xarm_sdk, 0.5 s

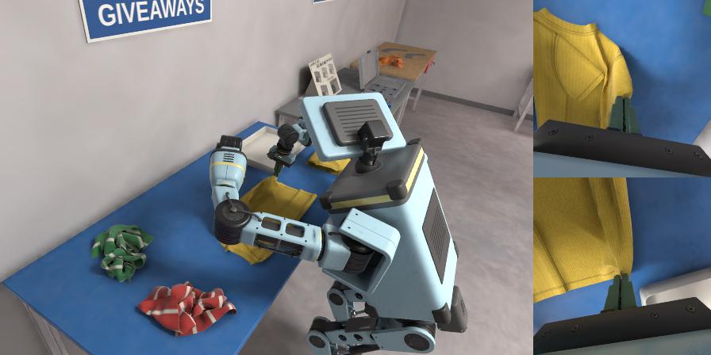R 546 -213 860, 14 0 -99, 99 0 14, 2. L 577 136 938, 7 0 -100, 100 1 7, 1. Base. Camera 0 958 1694, 38 -74 -56, -86 -50 8
right.set_servo_cartesian([545.8, -212.6, 859.9, 171.7, 0.1, 90.3])
right.set_gripper_position(13)
left.set_servo_cartesian([576.9, 136.2, 938.4, 175.9, -0.1, 90.5])
left.set_gripper_position(11)
base.move(0.0, 0.0, 0.0)

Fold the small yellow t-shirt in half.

right.set_servo_cartesian([532.8, -212.5, 863.0, 169.8, 0.2, 90.3])
right.set_gripper_position(0)
left.set_servo_cartesian([536.0, 138.1, 946.2, 175.3, -0.4, 90.5])
left.set_gripper_position(0)
base.move(-0.1, 0.1, 0.0)
